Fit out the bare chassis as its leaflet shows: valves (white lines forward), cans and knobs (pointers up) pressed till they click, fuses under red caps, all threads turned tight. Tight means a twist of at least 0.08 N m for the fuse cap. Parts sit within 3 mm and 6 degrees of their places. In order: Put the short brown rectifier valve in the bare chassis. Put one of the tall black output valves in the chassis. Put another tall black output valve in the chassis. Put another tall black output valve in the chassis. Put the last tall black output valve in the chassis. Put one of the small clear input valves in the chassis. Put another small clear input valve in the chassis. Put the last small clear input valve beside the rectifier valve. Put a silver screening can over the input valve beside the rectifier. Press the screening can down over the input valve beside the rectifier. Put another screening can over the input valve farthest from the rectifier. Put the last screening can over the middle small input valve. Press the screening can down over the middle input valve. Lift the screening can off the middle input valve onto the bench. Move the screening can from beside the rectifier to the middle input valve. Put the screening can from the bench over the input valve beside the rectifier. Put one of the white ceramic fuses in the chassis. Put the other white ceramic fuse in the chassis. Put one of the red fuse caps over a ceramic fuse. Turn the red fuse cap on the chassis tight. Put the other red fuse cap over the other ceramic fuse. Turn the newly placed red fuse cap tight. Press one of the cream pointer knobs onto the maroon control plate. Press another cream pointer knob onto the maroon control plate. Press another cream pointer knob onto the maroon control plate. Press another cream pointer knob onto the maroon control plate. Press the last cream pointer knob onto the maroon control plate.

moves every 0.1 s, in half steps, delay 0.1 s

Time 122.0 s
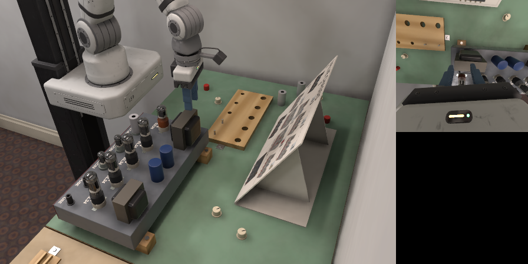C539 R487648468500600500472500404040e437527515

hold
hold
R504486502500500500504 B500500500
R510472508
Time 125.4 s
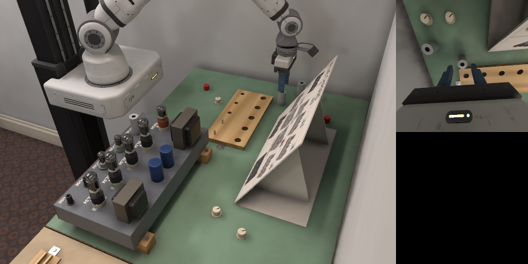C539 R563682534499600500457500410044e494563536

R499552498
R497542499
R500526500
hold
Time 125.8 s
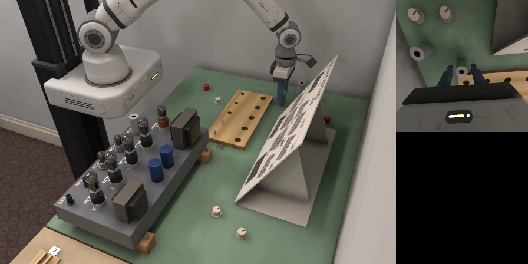C539 R563690534499600500457500410044e498568535

R500504500
hold
R498498501500500500460
R500498500500500500460
R500498500500500500460
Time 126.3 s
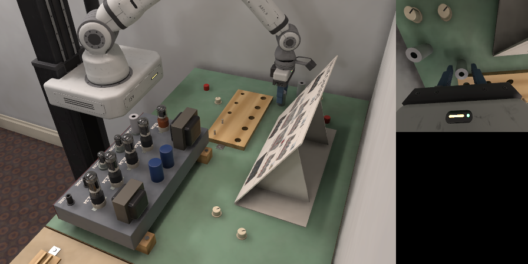C539 R563691534499600500457500410039e498568535

R500500500500500500466
hold
hold
hold
hold
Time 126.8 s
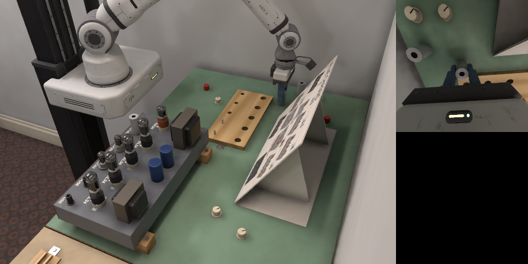C539 R563691534499600500457500410027e498568535

R497486499
R493468497
R478444488
R458430477
R439426465
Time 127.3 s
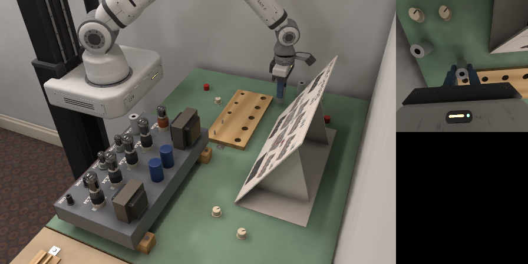C539 R560683533500600500457500410027e491559534

R424432457
R418440454
R416444451
R413448450
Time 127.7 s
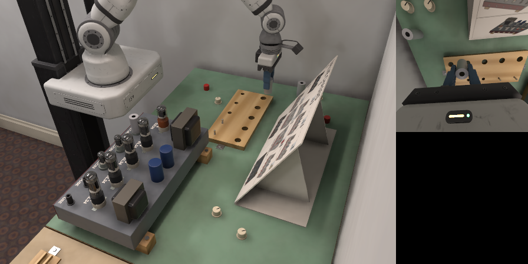C539 R545669524500600501457501410027e477545530

R412452448
R410454449
R411456447
R410458445
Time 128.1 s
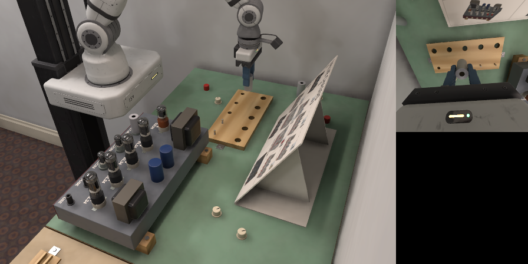C539 R526659513500600501457501410027e460534526

R410460445
R408460446
R408462446
R409464443
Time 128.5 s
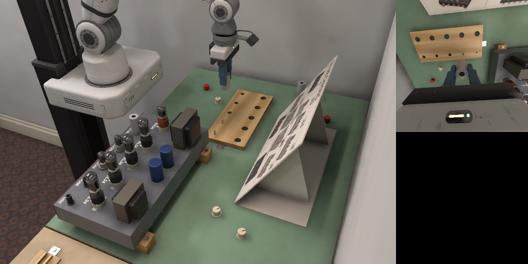C539 R505650501500600501457501410027e443527525

R409466443
R408466442
R408468442499500503500
R409470439
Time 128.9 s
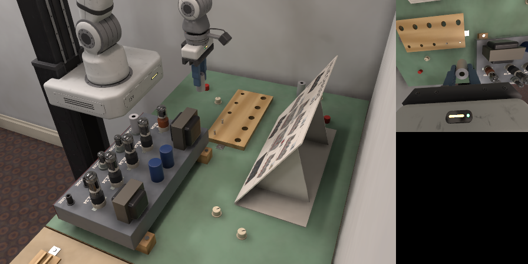C539 R488644490500600501457501410027e429523527

R407472440
R407474440
R407478440
R407482437
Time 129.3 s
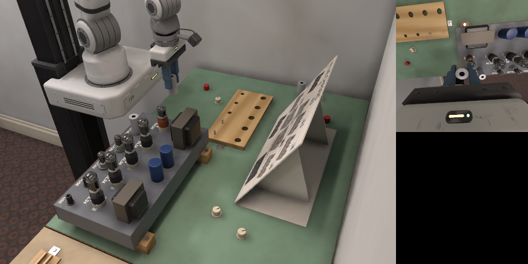C539 R468638478500600501457501410027e419522531

R406484435
R405490434
R406500435
R413516438
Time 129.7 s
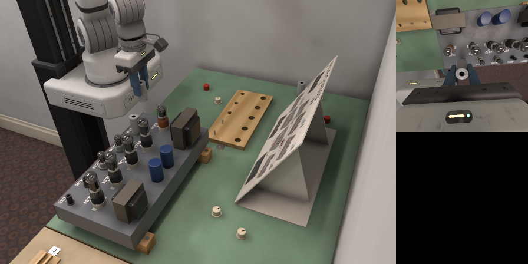C539 R449636465500600501457501410027e417522530

R423532444
R447548460
R469558477
R488548488
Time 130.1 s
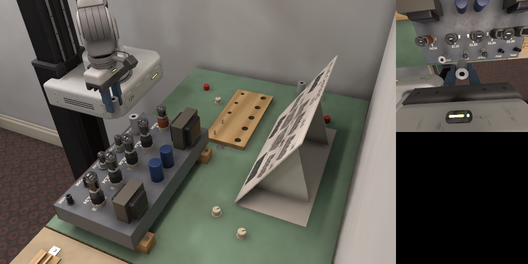C539 R435643456500600501457501410027e418523520

R497530495
R500512500
R500504500
hold
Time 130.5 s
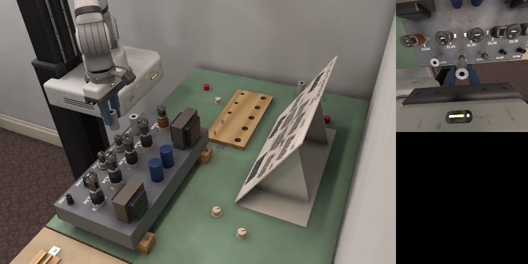C539 R434649455499600501457500410027e419524517

hold
hold
hold
R500516500
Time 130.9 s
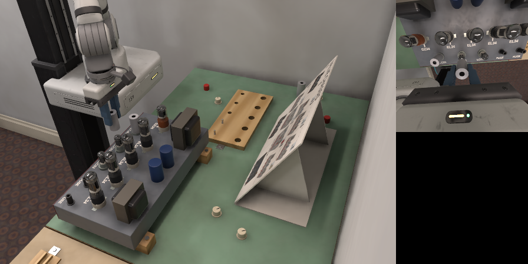C539 R434649455499600501457500410027e419524517

R502534499
R502538499
R500534500
R499532503
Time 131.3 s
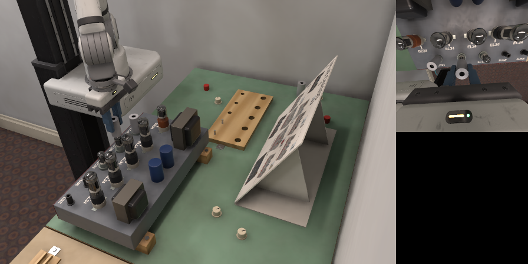C539 R435656455499600501457500410027e420526510

R501534502
R500530500
R500522500
R498512501
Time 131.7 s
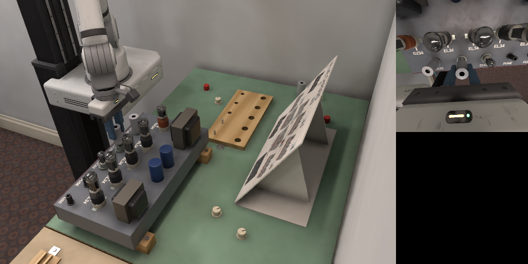C539 R435662455499600501457500410027e422527505

R500504500
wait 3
R500502500
R500504500
R500514500
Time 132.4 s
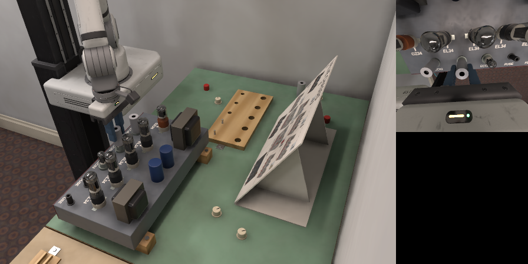C539 R435663455499600501457500410027e422528504

R501522502
R500522500
R500518500
R498514501
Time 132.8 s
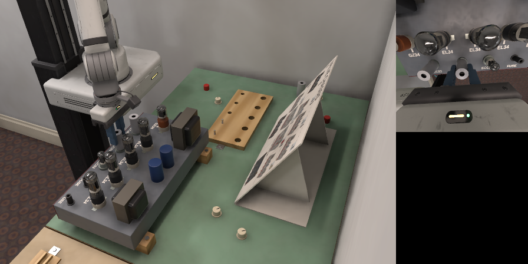C539 R435667455499600501457500410027e423529500

R500516500
R500520500
R500526500
hold
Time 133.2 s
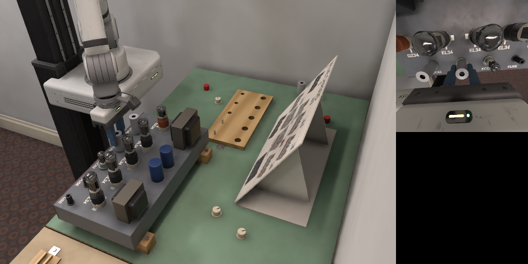C539 R435667455499600500457500410027e423529500

hold
hold
R500514500
R500504500
R500498500
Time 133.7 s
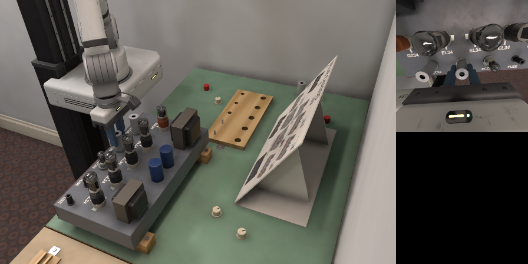C539 R435667455499600500457500410027e423529501

R500494500
hold
hold
hold
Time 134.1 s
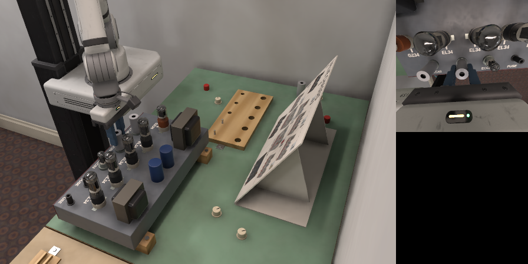C539 R435667455499600501457500410027e423529501

R500486500
R500470500
R498450501
R498434501
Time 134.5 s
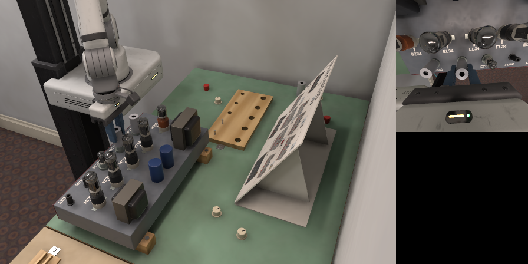C539 R435661455499600501457500410027e421527506

R497432495
R494438487
R486444466
R477450446
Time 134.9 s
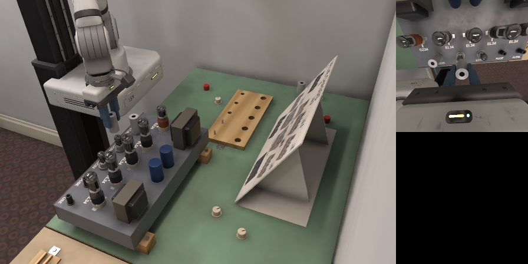C539 R433647452499600501457500410027e418524516

R466476434501500502500
R466504434
R476530449
R485544472
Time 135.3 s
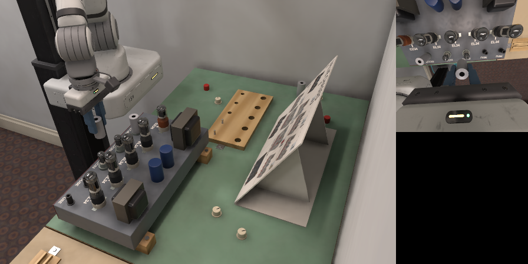C539 R427647439499600502457501410027e418527507

R494538490
R499524498
R501512502
hold
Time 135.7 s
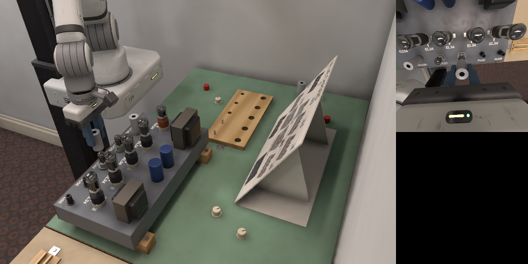C539 R426652438499600501457500410027e418528502

hold
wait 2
R500504500
R502510499
R502520499
